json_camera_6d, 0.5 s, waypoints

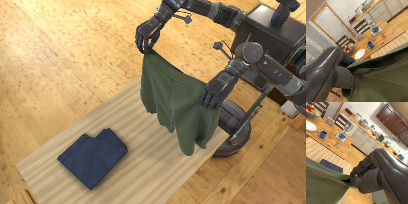R -30 -205 901, -25 70 67, -68 37 -63, 0, tips 16 37 124, 22 51 126, 4 47 126, -12 47 122, -27 49 110. L 188 3 803, -24 70 67, 68 -37 63, 0, tips 16 -40 125, 21 -54 126, 3 -49 126, -12 -47 121, -28 -49 109. Base. Camera 1965, -1 -53 -85
{"right": {"position": [-0.030, -0.205, 0.901], "rotation": [0.690, 0.612, -0.388, -0.681, 0.366, -0.634], "gripper": 0.000, "thumb": [0.016, 0.037, 0.124], "index": [0.022, 0.051, 0.126], "middle": [0.004, 0.047, 0.126], "ring": [-0.012, 0.047, 0.122], "little": [-0.027, 0.049, 0.110]}, "left": {"position": [0.188, 0.003, 0.803], "rotation": [-0.690, -0.609, 0.391, 0.682, -0.367, 0.632], "gripper": 0.000, "thumb": [0.016, -0.040, 0.125], "index": [0.021, -0.054, 0.126], "middle": [0.003, -0.049, 0.126], "ring": [-0.012, -0.047, 0.121], "little": [-0.028, -0.049, 0.109]}, "base": [0.000, 0.000, 0.000]}

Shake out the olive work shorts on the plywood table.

{"right": {"position": [-0.011, -0.179, 0.884], "rotation": [0.689, 0.612, -0.388, -0.681, 0.366, -0.634], "gripper": 0.000, "thumb": [0.021, 0.078, 0.100], "index": [0.017, 0.024, 0.111], "middle": [0.005, 0.034, 0.118], "ring": [-0.012, 0.047, 0.122], "little": [-0.027, 0.050, 0.110]}, "left": {"position": [0.210, 0.029, 0.785], "rotation": [-0.689, -0.610, 0.391, 0.683, -0.366, 0.632], "gripper": 0.000, "thumb": [0.021, -0.084, 0.098], "index": [0.019, -0.027, 0.112], "middle": [0.006, -0.035, 0.118], "ring": [-0.012, -0.048, 0.121], "little": [-0.028, -0.049, 0.109]}, "base": [-0.006, -0.035, 0.001]}
